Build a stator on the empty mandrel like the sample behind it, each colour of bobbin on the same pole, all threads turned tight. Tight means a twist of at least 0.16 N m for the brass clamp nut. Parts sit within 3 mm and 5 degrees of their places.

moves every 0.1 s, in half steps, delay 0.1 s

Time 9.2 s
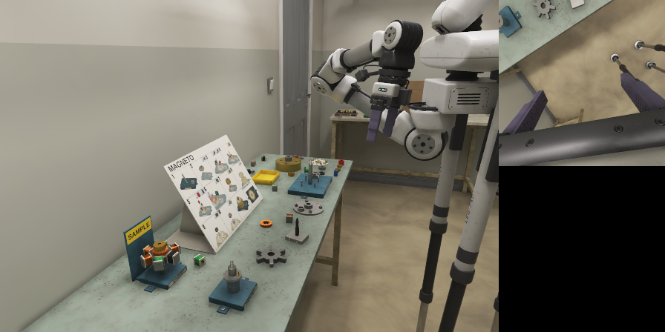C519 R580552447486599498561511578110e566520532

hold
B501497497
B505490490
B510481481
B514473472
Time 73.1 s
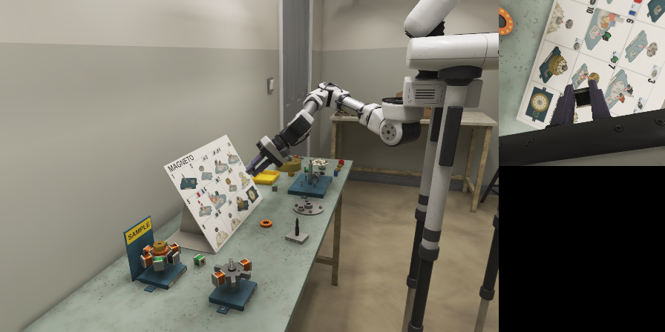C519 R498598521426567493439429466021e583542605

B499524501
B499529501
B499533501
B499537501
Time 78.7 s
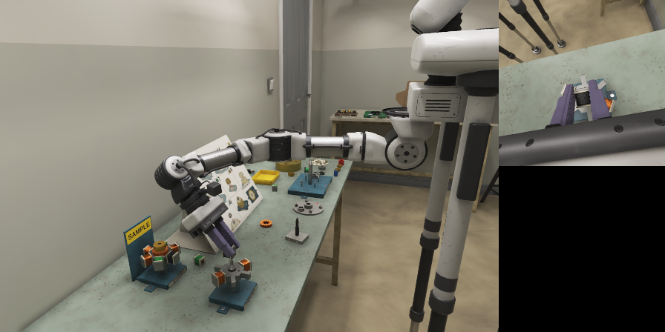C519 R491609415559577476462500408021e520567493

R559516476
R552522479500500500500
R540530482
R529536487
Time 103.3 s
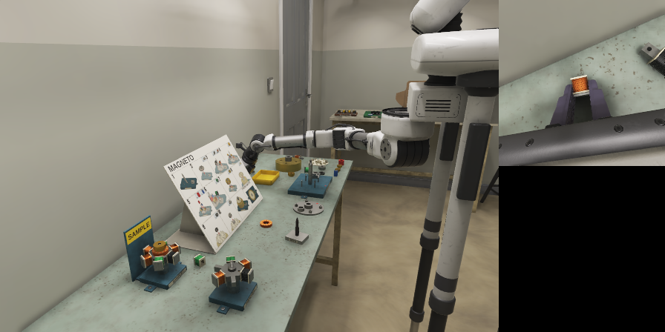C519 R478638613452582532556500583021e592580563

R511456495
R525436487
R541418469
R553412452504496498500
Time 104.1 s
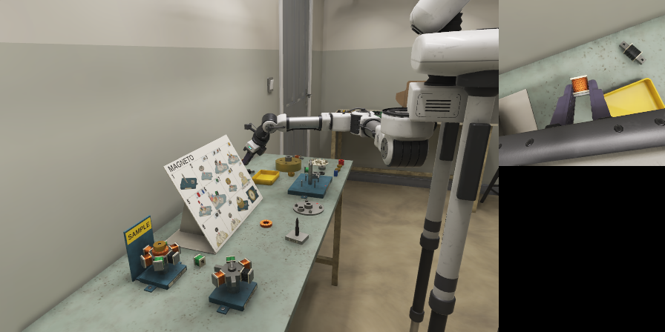C519 R492612599453581534550492586021e610564566

R543448404531456475500
R536456403532450475500
R527462398533446476500
R521470394534444478500
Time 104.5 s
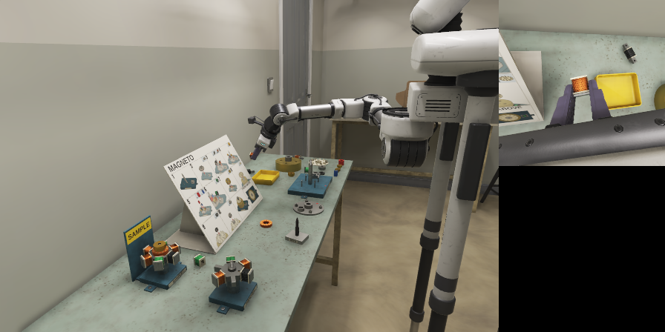C519 R501600580455581539520467592021e619550564

R515476391532446484500
R507480387529448487500
R499486384527448488500
R492494383526448489500e476486500
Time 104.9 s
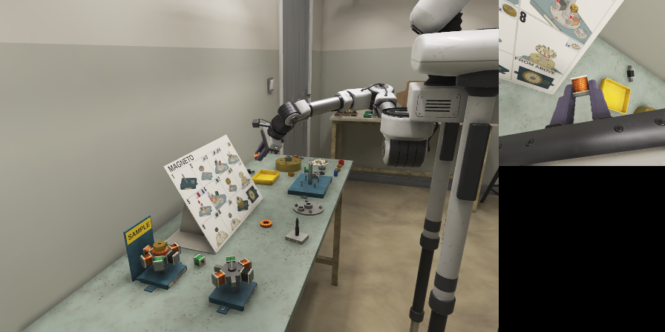C519 R505594558450577540481445581021e621540561

R486500384523446488500e461506506
R484504385519446485500e451500504
R480508386518446486500e439486496
R476510386518444486500e430502500
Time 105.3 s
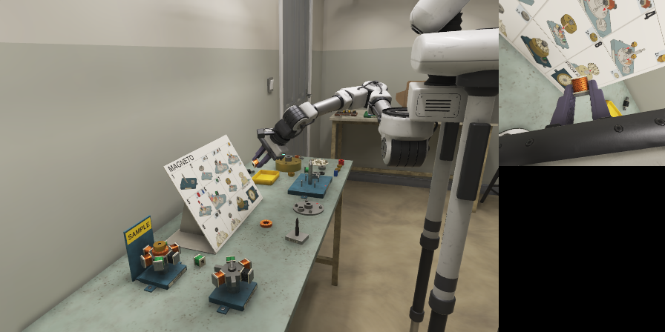C519 R503594533443576532448436557021e614539561

R471514386518444487500e421520505
R466518390517444488500e415514496
R465520391517444488500e409496483
R463520392516444486500
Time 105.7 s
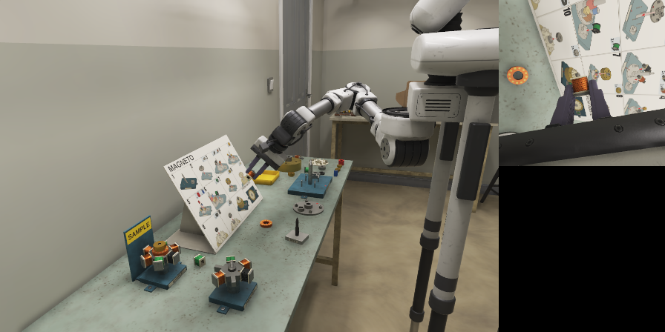C519 R497597509440578519425437522021e597540561

R464522394513444481500
R464524395511446475500
R466526399508446468500
R466526404507446462500
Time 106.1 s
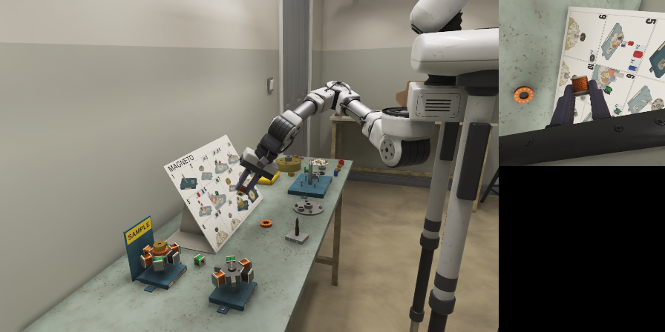C519 R489602486447584504416448483021e577537555

R469524411503444457500
R471522415500444456500e397540441
R472522418497442453500
R473522420493442455500
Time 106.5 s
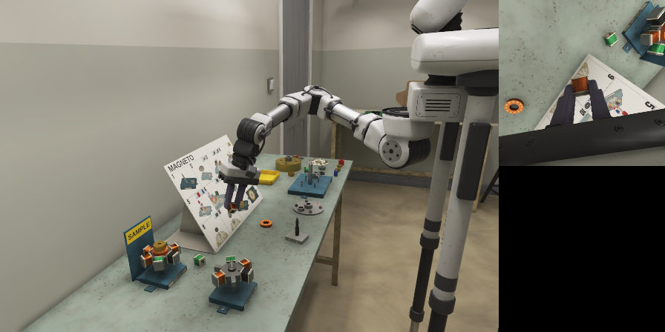C519 R483607467475596491419474448021e554541543

R472520423489446455500
R472520423486452454500
R469520420484456455500e416552380
R463522418483462457500e426548364
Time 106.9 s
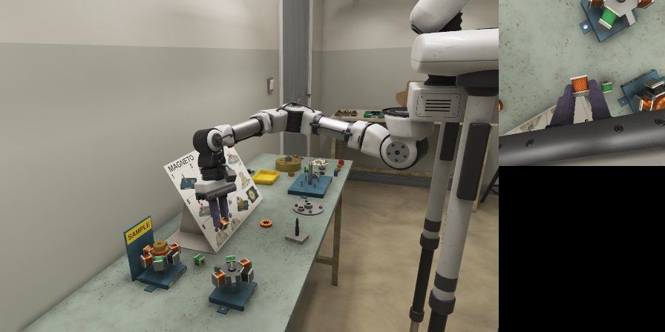C519 R478611450515597481440494420021e534553525

R463522422485472465500
R463522427488482473500
R468526433492488477500
R478536442495492485500
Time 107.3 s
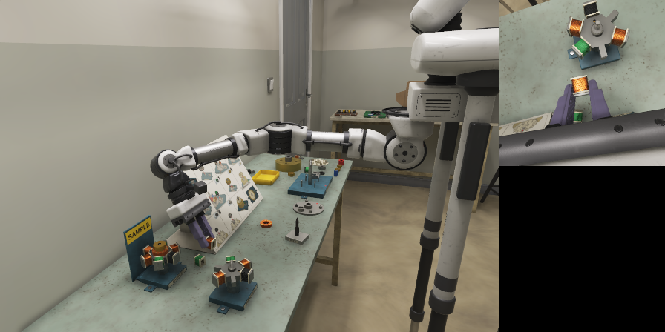C519 R471616433545586478458499409021e521563495

R489540457
R499530478500500500500
R503516492
hold
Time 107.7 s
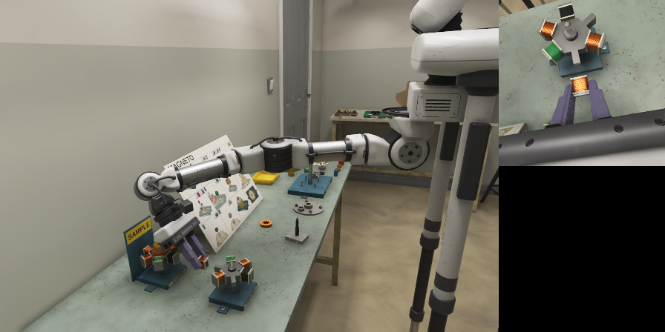C519 R469623423553582478462500408021e519569477

hold
hold
R501500502499500498500
R503500501
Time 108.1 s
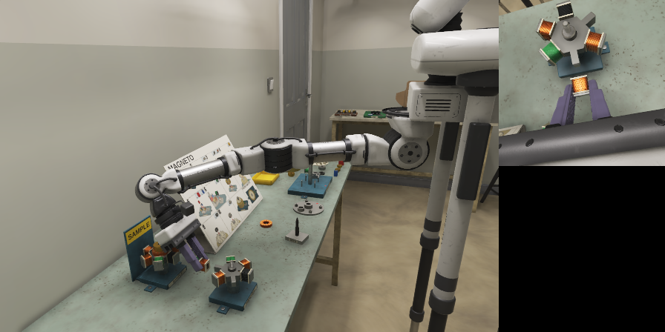C519 R469624423552582478462499408021e519570478

R504502498501500497500
R505502498
R507502497501498497500
R508502499
